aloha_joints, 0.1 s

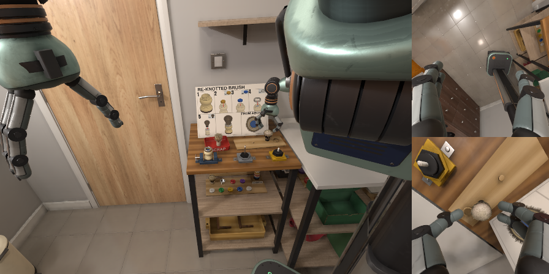R joints -17 57 101 55 -80 15, 357 -479 91, 0 0 -100, 99 -10 0, 58, tips 0 -38 136, 12 37 137, -12 37 137. L joints -5 143 116 -41 64 -73, 411 361 478, 0 0 -100, 0 -100 0, 126, tips 0 75 145, 12 -74 147, -12 -74 147. Torso joints 827. Base. Camera 84 460 636, 50 -69 -53, -83 -56 -5
[-0.089, 2.500, 2.032, -0.722, 1.122, -1.272, 1.00, 0.000, 0.075, 0.145, 0.012, -0.074, 0.147, -0.012, -0.074, 0.147, -0.289, 0.988, 1.764, 0.953, -1.389, 0.266, 0.46, 0.000, -0.038, 0.136, 0.012, 0.037, 0.137, -0.012, 0.037, 0.137, 0.827, 0.000, 0.000, 0.000]

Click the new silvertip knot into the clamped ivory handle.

[-0.089, 2.501, 2.031, -0.721, 1.121, -1.272, 1.00, 0.000, 0.075, 0.145, 0.012, -0.074, 0.147, -0.012, -0.074, 0.147, -0.284, 0.989, 1.692, 0.966, -1.353, 0.206, 0.46, 0.000, -0.038, 0.136, 0.012, 0.037, 0.137, -0.012, 0.037, 0.137, 0.827, 0.000, 0.000, 0.000]
